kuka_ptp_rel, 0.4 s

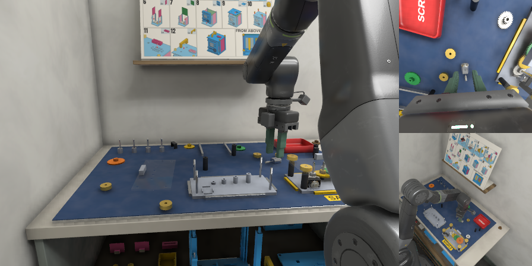R joints -20 33 85 0 62 -111, 541 107 846, 0 0 -100, -76 -65 0, 32. Torso joints 319. Base. Camera -165 143 1074, 94 25 -25, 26 -97 0

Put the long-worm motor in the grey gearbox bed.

PTP_REL {A1 -0.01, A2 0.77, A3 0.55, A4 0.00, A5 -1.26, A6 0.50}
